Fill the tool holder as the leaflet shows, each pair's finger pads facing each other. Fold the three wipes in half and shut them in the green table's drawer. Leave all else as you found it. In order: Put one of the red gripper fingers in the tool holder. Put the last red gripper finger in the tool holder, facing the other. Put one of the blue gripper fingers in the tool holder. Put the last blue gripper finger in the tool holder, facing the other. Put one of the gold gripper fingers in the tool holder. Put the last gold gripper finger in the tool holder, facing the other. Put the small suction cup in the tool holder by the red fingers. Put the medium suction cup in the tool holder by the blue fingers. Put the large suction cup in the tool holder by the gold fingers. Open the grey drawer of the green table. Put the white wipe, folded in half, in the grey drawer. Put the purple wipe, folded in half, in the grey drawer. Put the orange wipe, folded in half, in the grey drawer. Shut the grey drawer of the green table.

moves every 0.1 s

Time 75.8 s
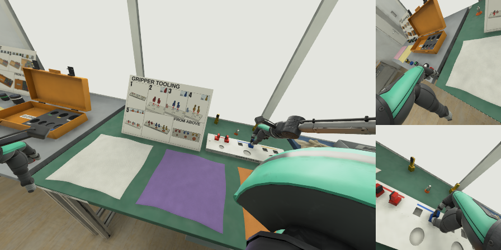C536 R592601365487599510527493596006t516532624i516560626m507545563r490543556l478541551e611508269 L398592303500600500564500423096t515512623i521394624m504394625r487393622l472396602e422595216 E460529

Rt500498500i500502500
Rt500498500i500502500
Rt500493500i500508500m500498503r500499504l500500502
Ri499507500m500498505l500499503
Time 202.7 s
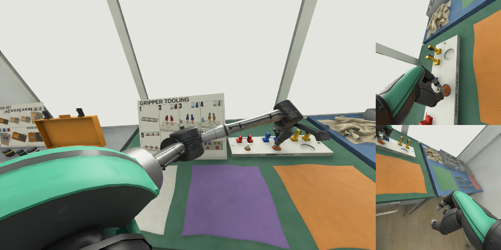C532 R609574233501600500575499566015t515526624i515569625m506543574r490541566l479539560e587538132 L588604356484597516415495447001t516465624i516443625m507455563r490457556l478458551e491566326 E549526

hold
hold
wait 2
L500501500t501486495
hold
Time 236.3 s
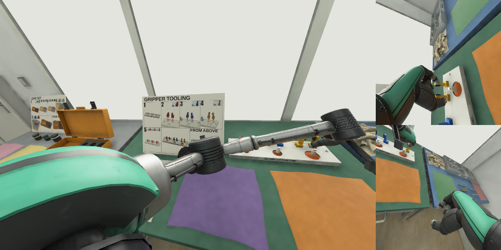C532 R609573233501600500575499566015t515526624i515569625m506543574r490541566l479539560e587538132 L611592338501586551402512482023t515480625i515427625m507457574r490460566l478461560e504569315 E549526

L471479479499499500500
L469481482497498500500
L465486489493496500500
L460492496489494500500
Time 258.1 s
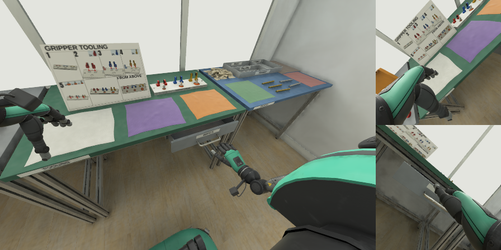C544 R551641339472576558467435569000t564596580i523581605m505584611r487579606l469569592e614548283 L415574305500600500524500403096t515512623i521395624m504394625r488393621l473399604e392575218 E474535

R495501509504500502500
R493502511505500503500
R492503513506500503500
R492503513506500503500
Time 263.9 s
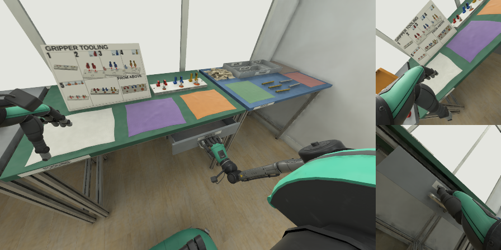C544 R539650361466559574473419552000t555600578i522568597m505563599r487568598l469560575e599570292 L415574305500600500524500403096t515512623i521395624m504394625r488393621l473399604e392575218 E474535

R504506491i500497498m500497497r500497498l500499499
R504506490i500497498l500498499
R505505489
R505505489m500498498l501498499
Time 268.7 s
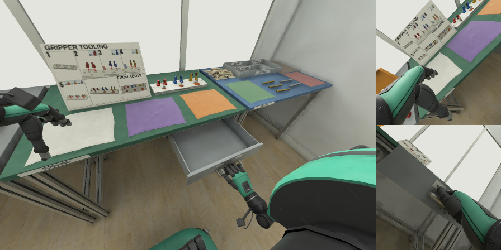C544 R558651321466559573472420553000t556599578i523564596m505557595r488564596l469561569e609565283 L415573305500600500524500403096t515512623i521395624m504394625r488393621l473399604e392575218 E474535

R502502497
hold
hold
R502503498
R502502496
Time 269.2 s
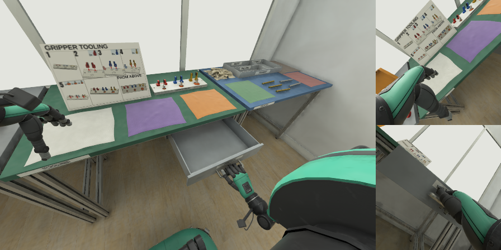C544 R558651320466559573473419552000t556599578i523564596m505557595r488564596l469561569e609565282 L415573305500600500524500403096t515512623i521395624m504394625r488393621l473399604e392575218 E474535

R503502494t501500500
R504502493
R504502492
R504502492
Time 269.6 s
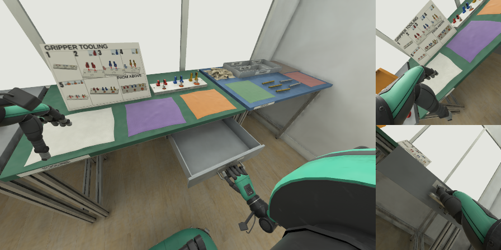C544 R559651318466559573473419553000t557599578i523564596m505557595r488564596l469561569e610565282 L415574305500600500524500403096t515512623i521395624m504394625r488393621l473399604e392575218 E474535

R504502492
R504502492
R504502494
R503502495
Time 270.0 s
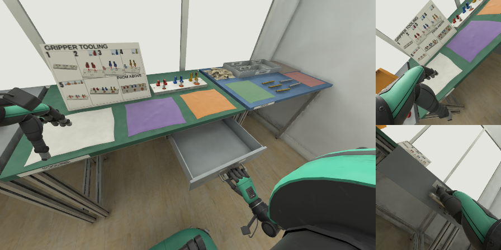C544 R561651315466559573473419553000t557599578i523564596m505557595r488564596l469561569e610565281 L415573305500600500524500403096t515512623i521395624m504394625r488393621l473399604e392575218 E474535

hold
hold
hold
R502502498i500501501m500501501r500501501l500499502
R502501497t503499501i500506504m500506506r499505504l500500510
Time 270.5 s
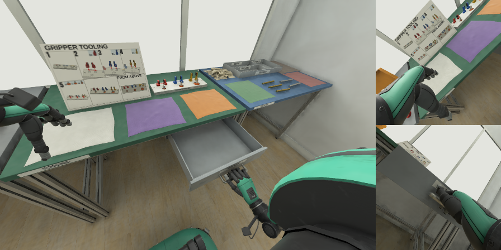C544 R561651315466559573473419552000t557599578i523564596m505557595r488564596l469561570e610565281 L415574305500600500524500403096t515512623i521395624m504394625r488393621l473399604e392575218 E474535

R502501497t507497501i500509505m500519514r499509506l500505519
R502501497t507497501i500513507m500525514r499510507l499507519
R501501499i501513505m500523510r499510505l499508514
R501500500i501510502m500512503r500507502l498507509
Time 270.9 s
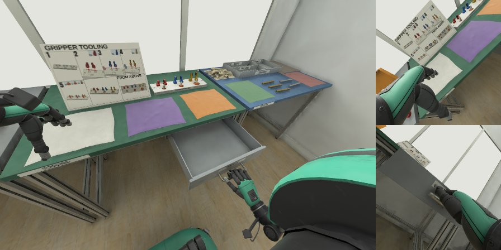C544 R562651313467559573473419553000t564596579i523579606m505581611r487578607l470565587e610565281 L415573305500600500524500403096t515512623i521395624m504394625r488393621l473399604e392575218 E474535

R501499500m500503501l498506507
R501498499i500501499m500499500l497506505
R501498499m500499500r500497499l497506504
R502498499i500497498r500496498l497506503
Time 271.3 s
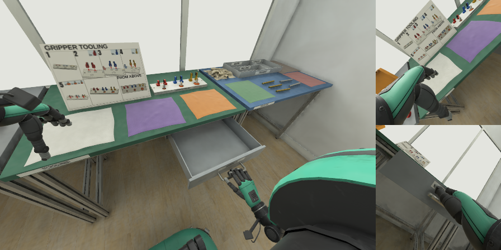C544 R562650312466559573474419553000t564596579i524586606m505584611r487584608l468569592e610565281 L415573305500600500524500403096t515512623i521395624m504394625r488393621l473399604e392575218 E474535

R502499499500499501500i500496498r500494498l498505502
R502500498i499495498r500493498
R502500497i499494499r500492497
R502500497i499494499r500492497
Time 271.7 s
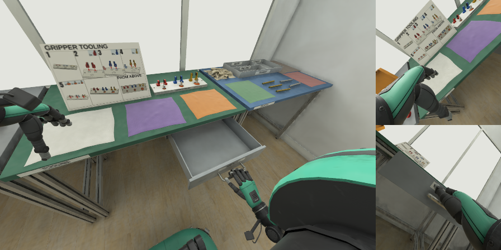C544 R562650312465558573474419553000t564596579i523585605m505584611r486583607l467570593e610564280 L415574305500600500524500403096t515512623i521395624m504394625r488393621l473399604e392575218 E474535

R502500497i500493499r500491497l500502500
R502500497
R502500497i500494498r501491497
Ri500494499r501492497l501501500
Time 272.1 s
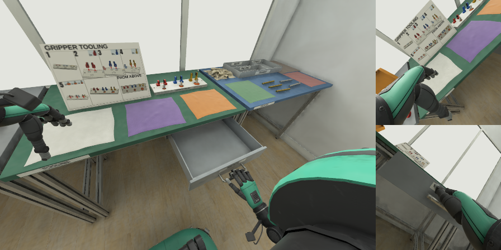C544 R563649311465558573474419552000t564596579i523581605m505584611r486580606l467570592e611564280 L415574305500600500524500403096t515512623i521395624m504394625r488393621l473399604e392575218 E474535

Rr501492497
hold
hold
R500494499i499497499
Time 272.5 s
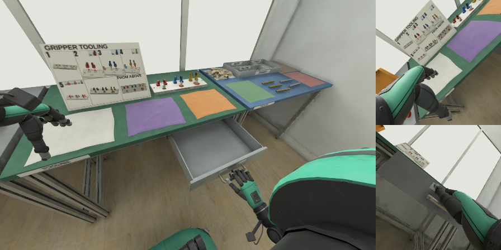C544 R563649311465558573474419552000t564596579i523579605m505584611r487578605l468569591e611564280 L415574305500600500524500403096t515512623i521395624m504394625r488393621l473399604e392575218 E474535

R500483499l500501501
R500471500499500500500i499499500r500496499
R498462503i500503501r500503501l500498499
R495458506498499500500r499505502
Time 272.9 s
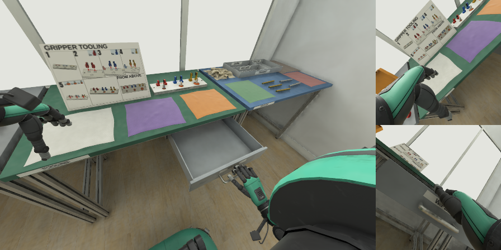C544 R562638311465560572474420554000t564596579i522577604m505584611r487573604l468570592e615553280 L415573305500600500524500403096t515512623i521395624m504394625r488393621l473399604e392575218 E474535

R493460509497499499500i501503501r499505502
R488468518497500498500
R482476527496500498500r500502501
R479480531495500498500
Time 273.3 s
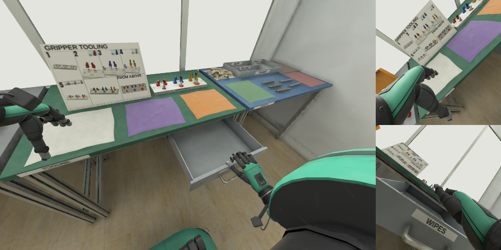C544 R557624318467565569471424558000t564596579i523580605m505584611r486578606l468569591e618538278 L415573305500600500524500403096t515512623i521395624m504394625r488393621l473399604e392575218 E474535

R478481531494500498500
R478480531494500497500
R478480531495500497500
R477480529495500497500
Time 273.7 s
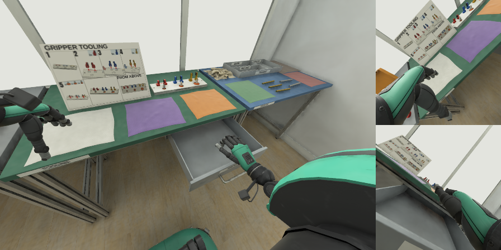C544 R548616332470572563468430564000t564596579i523580605m505584611r487579606l468569591e619530276 L415573305500600500524500403096t515512623i521395624m504394625r488393621l473399604e392575218 E474535

R474481525494500497500
R469481519493499497500
R465481515493499496500
R463481513493499496500
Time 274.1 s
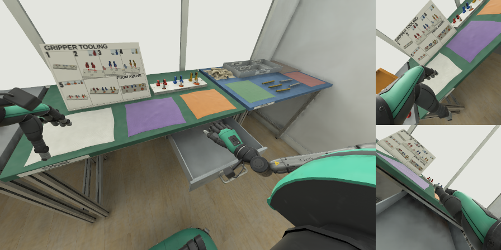C544 R535608340473579554464439571000t564596579i523580605m505584611r487579606l468569591e618530277 L415573305500600500524500403096t515512623i521395624m504394625r488393621l473399604e392575218 E474535

R462482512492498496500
R463482512492498496500
R463482511492498496500
R463482512492499496500
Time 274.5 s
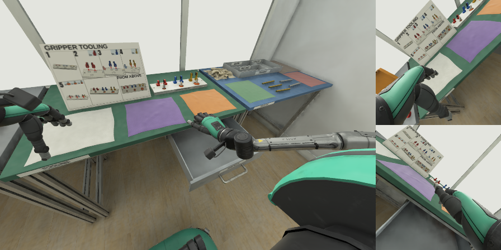C544 R519601345477587544458451576000t564596579i523580605m505584611r487579606l468569591e616537283 L415573305500600500524500403096t515512623i521395624m504394625r488393621l473399604e392575218 E474535

R463482512492499496500
R463482512492498496500e478525527
R463482512493498496500e472521530
R463482512493499495500e468520531
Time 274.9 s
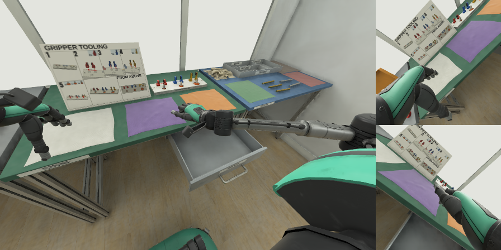C544 R505594349481592534454461580000t564596579i523580605m505584611r487579606l468569591e606548294 L415573305500600500524500403096t515512623i521395624m504394625r488393621l473399604e392575218 E474535

R464483511492499495500
R470486508494498497500
R478490506496499498500
R489494503498500499500
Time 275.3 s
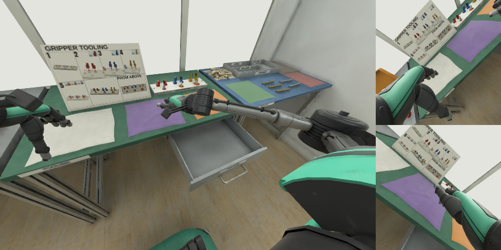C544 R491589353486596523450473582000t564596579i523580605m505584611r487579606l468569591e594554305 L415574305500600500524500403096t515512623i521395624m504394625r488393621l473399604e392575218 E474535

hold
hold
hold
hold
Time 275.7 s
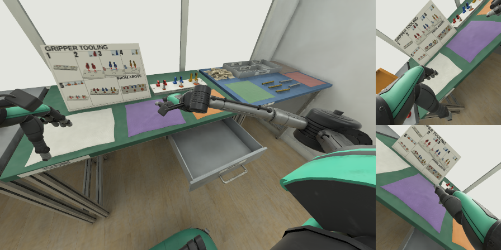C544 R489588353487597522450474583000t564596579i523580605m505584611r487579606l468569591e592554305 L415574305500600500524500403096t515512623i521395624m504394625r488393621l473399604e392575218 E474535

hold
R501500500
R501501500
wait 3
Rt502497502i500501502
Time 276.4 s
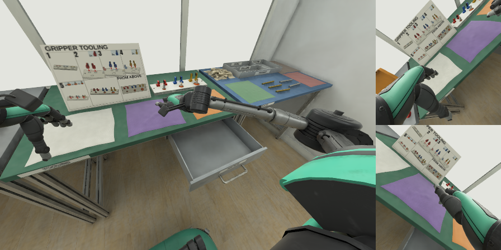C544 R490588353487597522450474583000t564596579i523580605m505584611r487579606l468569591e593554305 L415574305500600500524500403096t515512623i521395624m504394625r488393621l473399604e392575218 E474535

Rt512479514i499506511m500503503r500501502
Rt507448532i498515518m500508507r500507508l501505506
Rt480421542i498520516m500514511r501518513l503517514
Rt443414530m499518510r501521512l503530511
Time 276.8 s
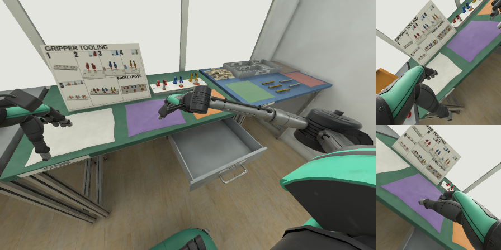C544 R490588353487597522450474583048t564535618i522600625m505596621r487592617l470581603e593554305 L415574305500600500524500403096t515512623i521395624m504394625r488393621l473399604e392575218 E474535

Rt449439514r501517507l503527504
Rt464467499i500504499l502515499
Rm500502501r500505501
Rt494496498r500503500l501502499
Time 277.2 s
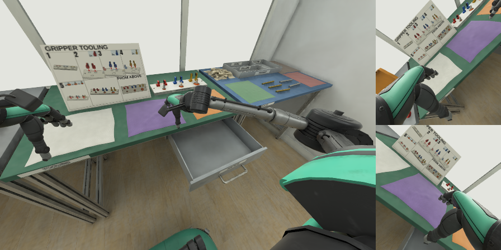C544 R490588353487597522450474583096t517489623i521606624m504606625r487606622l472602603e593554305 L415574305500600500524500403096t515512623i521395624m504394625r488393621l473399604e392575218 E474535

hold
Rl500502499
Rt499499500
hold
hold
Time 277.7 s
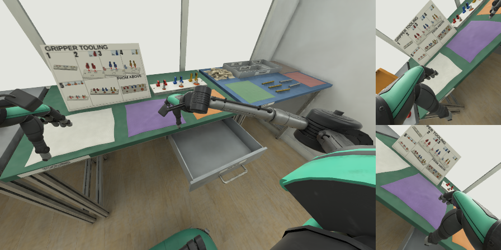C544 R490588353487597522450474583096t515488623i521606624m504607625r487607621l472604603e593554305 L415574305500600500524500403096t515512623i521395624m504394625r488393621l473399604e392575218 E474535

hold
hold
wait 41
R492500500499500500500t500508502i500492502m500497500r500496500l500498501 L494502503t500492501i500503501m500503500r500504500l499504502
R481500501498499499500t500514502i500486502m500491500r500491500l500494503 L486504506t500487501i500509501m500509500r500510500l499508504
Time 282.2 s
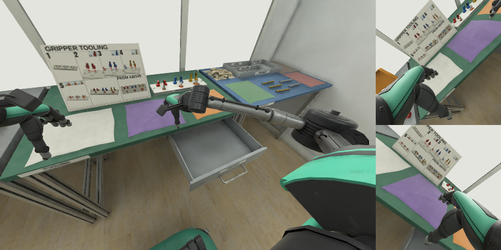C544 R487588353487597521450475583096t515491624i521602625m504605625r488604622l472603603e591555306 L413574306500600500524500403096t515508624i521396625m504395625r488396621l473402606e392575218 E474535

R470501502498499498500t500516501i500485501m500488500r500488500l500492504 L478506510500499500500t500485501i500512501m500512500r500512500l500512505
R462501502498500498500t500512500i500489500m500488500r500488500 L472508514501499500500t500487500i500512500m500512500r500512500l500512503
R459501503497500498500t500509500i500491500m500488500r500488500l501495502e457507517 L469509515501499500500t500488500i500510500m500512500r500512500l500506501
R459501503497499498500t500505500i500496500m500488500r500488500l501493503e457503515 L469509514501499500500t500493500i500511500m500512500r500512500l500504500
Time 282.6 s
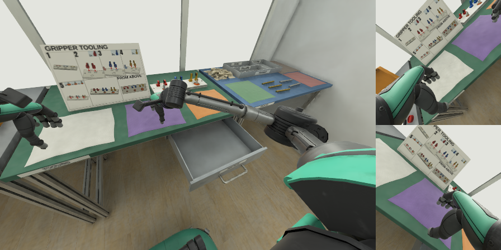C544 R474589354489598517449480583068t515506625i521587626m504591625r488591622l472596607e576559313 L403578311500600501525501403068t515493624i521410626m504409625r488410621l473415610e392574217 E474535

R459500502498499498500t500506500i500497500m500494500r500495500l500488503 L470508514501498501500t500496500i499500500m499500500r500505500l500498500
R459500502498499498500i500497500m500495500r500495500l500490502 L470509515t500491500i500502500m500500499r500503500l500501500
R459501502497499499500i500496500m500497500 L471509515501499500500t500498500i500503500m500504500r500502500l500502500
R459501502497500499500t500503500i500499500m500498500 L470509515501499500500t500497500i500503500m500504500
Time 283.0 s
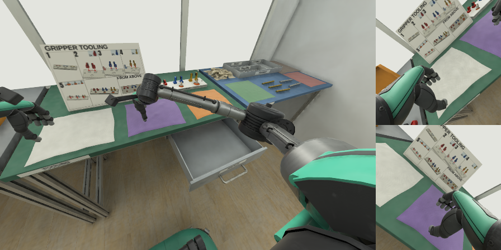C544 R456589355492599513447485583056t515511625i521583626m504583625r488583622l472584609e557560317 L390581317500600501527501404056t515485624i521415626m504414625r488416621l473416609e391573219 E474535

R459501503498500498500t501515498i499493499m500495499 L470508515502499501500t500492499i500506499m500506500
R459501503498499498500t500503500i500498500m500499500e456493499 L470509514t500502500i500502500m500502500
R459500503497499499500t500497500i500500499e457491497 L470509514501498501500i500501500
R459501503497500499500i500503500e456491494 L471509514
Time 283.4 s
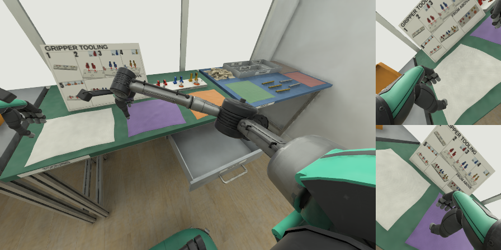C544 R436590356496600507446492584050t515515624i521580625m504581625r488582622l472584609e538557316 L376586325499600502529503404053t515486624i521419626m504418625r488418621l472417609e392572222 E474535

R460505503498500499500 L473513514500499500500
R461508504498499498500 L474516514500499500500
R462513505497499498500 L476519513499499500500
R465516505497499499500e453487477 L478522511499499500500
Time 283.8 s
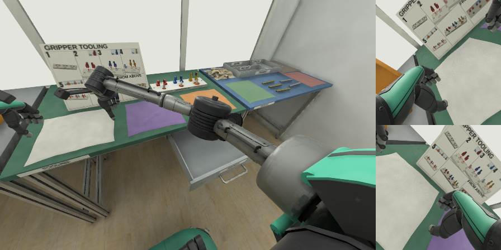C544 R419594357499600501444499583054t515512624i521582625m504581625r488582622l472584609e517553310 L365593330500600501530501405054t515487624i521419626m504418625r488418621l472417609e393570228 E474535

R472514505498499499500e459483477 L483519509499499500500
R480509504e466485479 L488513507
R490504503500500500500 L495507504500499501500
hold
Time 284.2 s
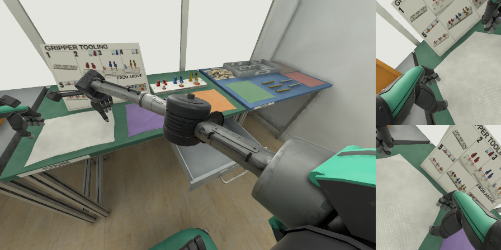C544 R412598359501600499444501583054t515512624i521582625m504581625r488582622l472584609e503547301 L360598333500600500531500405054t515487624i521419626m504418625r488418621l472417609e395569233 E474535

hold
L500499499500500500500
hold
L500500500
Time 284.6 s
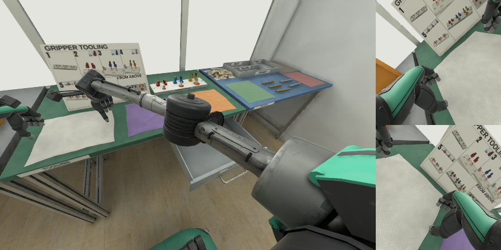C544 R412598359501600500444501583054t515512624i521582625m504581625r488582622l472584609e502547301 L360598333500600500531500405054t515487624i521419626m504418625r488418621l472417609e395569232 E474535

R500500500
R500502500 L500502500
R500505499 L500504500
R499508498 L500508500
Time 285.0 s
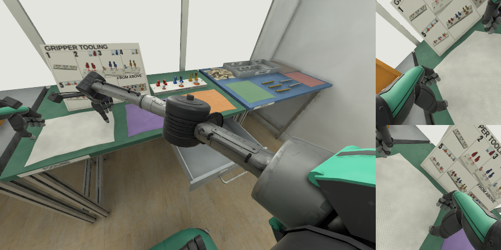C544 R412599359500600500444500583054t515512624i521582625m504581625r488582622l472584609e502548300 L360599333500600500531500405054t515487624i521419626m504418625r488418621l472417609e395569232 E474535

R499510498e499500499 L500511500
R499511499 L500512500
R500511500 L500511501
R500510498 L500509501
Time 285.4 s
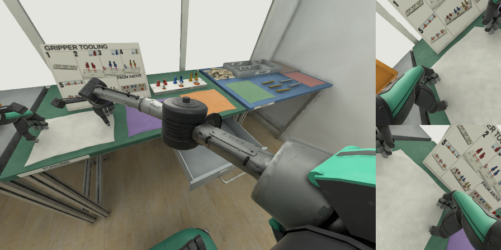C544 R412604358501600500444501583054t515512624i521582625m504581625r488582622l472584609e501548299 L360604333500600500531500405054t515487624i521419626m504418625r488418621l472417609e396570232 E474535

R500506498 L500506500
R500502499 L500503500
R500500500
hold
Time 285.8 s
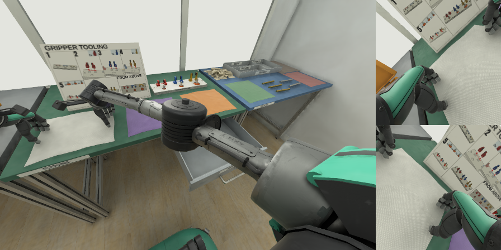C544 R411606358500600500444501583054t515512624i521582625m504581625r488582622l472584609e501549299 L360606333500600500531500405054t515487624i521419626m504418625r488418621l472417609e396571232 E474535

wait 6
L501500500
R500501500 L501501500
hold
R500500499
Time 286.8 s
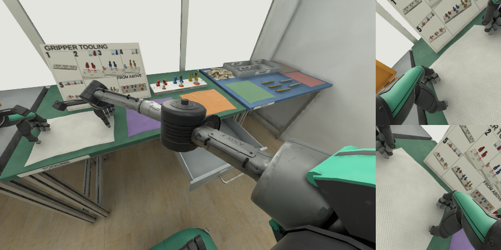C544 R411606358501600500444500583054t515512624i521582625m504581625r488582622l472584609e501549299 L360606333500600500531500405054t515487624i521419626m504418625r488418621l472417609e396571232 E474535

L500500499
hold
hold
hold
R500501500 L500501500
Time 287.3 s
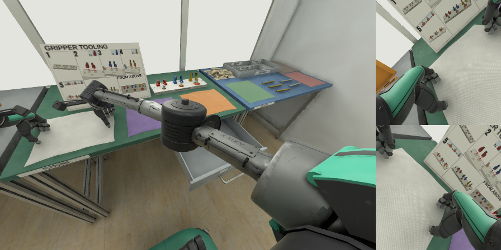C544 R411606358500600500444500583054t515512624i521582625m504581625r488582622l472584609e501549299 L360606333500600500531500405054t515487624i521419626m504418625r488418621l472417609e396571232 E474535

hold
R500501499
L500500500
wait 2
R500500500 L500500500
